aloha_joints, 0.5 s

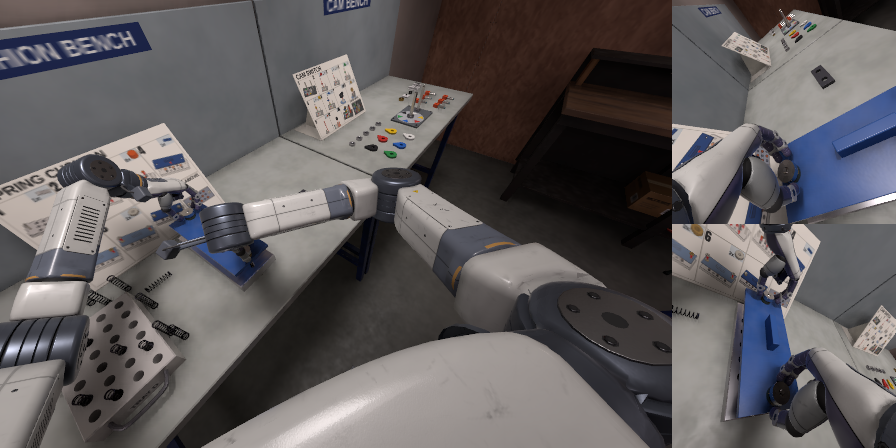R joints 71 14 -83 106 36 -95 86, 510 47 109, 0 0 -100, 100 1 0, 37, tips 13 20 124, 25 71 125, 7 73 125, -10 42 56, -22 41 51. L joints 59 19 -30 58 58 -77 -35, 717 175 111, 0 0 -100, -64 76 0, 38, tips 15 -20 124, 25 -73 125, 4 -73 125, -10 -42 57, -22 -41 52. Torso joints 718. Base. Camera 120 -32 586, 59 -27 -76, -41 -91 0
[1.027, 0.334, -0.524, 1.013, 1.020, -1.340, -0.616, 0.40, 0.015, -0.020, 0.124, 0.025, -0.073, 0.125, 0.004, -0.073, 0.125, -0.010, -0.042, 0.057, -0.022, -0.041, 0.052, 1.242, 0.240, -1.457, 1.849, 0.623, -1.662, 1.497, 0.39, 0.013, 0.020, 0.124, 0.025, 0.071, 0.125, 0.007, 0.073, 0.125, -0.010, 0.042, 0.056, -0.022, 0.041, 0.051, 0.718, 0.000, 0.000, 0.000]

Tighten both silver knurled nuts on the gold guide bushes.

[1.028, 0.335, -0.523, 1.008, 1.022, -1.340, -0.621, 0.43, 0.015, -0.019, 0.124, 0.024, -0.075, 0.125, 0.006, -0.075, 0.125, -0.009, -0.039, 0.065, -0.021, -0.039, 0.059, 1.312, 0.441, -1.489, 1.827, 1.015, -1.038, 0.562, 0.39, 0.014, 0.020, 0.124, 0.024, 0.072, 0.125, 0.006, 0.073, 0.125, -0.010, 0.041, 0.065, -0.020, 0.039, 0.058, 0.718, 0.000, 0.000, 0.000]
